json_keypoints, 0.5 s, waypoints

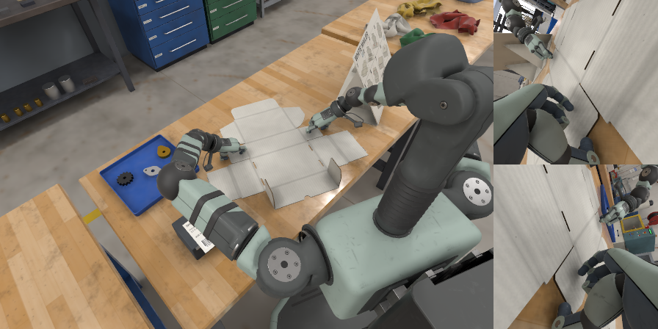R 602 -182 2, 33 11 -94, -2 99 11, 29, tips 12 11 91, 13 68 91, 5 37 62, -9 34 56. L 606 157 1, 24 -13 -96, 4 99 -12, 28, tips 12 -12 90, 13 -68 91, 5 -36 62, -8 -34 56. Base. Camera -117 311 814, 62 -17 -76, -34 -94 -7
{"right": {"points": [562.2, -194.5, 113.9, 602.8, -205.9, -1.1, 601.9, -157.6, 4.1], "thumb": [12.4, 11.0, 90.6], "index": [12.9, 67.9, 91.4], "middle": [5.0, 36.7, 62.3], "ring": [-8.7, 33.8, 55.7]}, "left": {"points": [577.8, 171.9, 116.7, 607.2, 180.4, -1.8, 605.2, 132.8, 4.0], "thumb": [12.5, -11.6, 90.4], "index": [13.1, -67.8, 91.4], "middle": [5.0, -36.5, 62.1], "ring": [-8.3, -33.9, 55.6]}, "base": [0.0, 0.0, 0.000]}

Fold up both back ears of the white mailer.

{"right": {"points": [562.6, -184.4, 114.5, 602.7, -195.5, -0.6, 601.7, -147.5, 4.5], "thumb": [13.3, 11.7, 90.7], "index": [12.7, 67.9, 91.3], "middle": [5.6, 36.6, 62.9], "ring": [-8.7, 34.2, 56.0]}, "left": {"points": [578.5, 162.4, 118.4, 607.4, 171.0, -0.2, 605.4, 123.0, 5.7], "thumb": [12.8, -10.6, 90.4], "index": [13.1, -67.7, 91.4], "middle": [5.8, -36.7, 62.5], "ring": [-7.5, -33.8, 55.6]}, "base": [-0.2, 0.0, 0.000]}
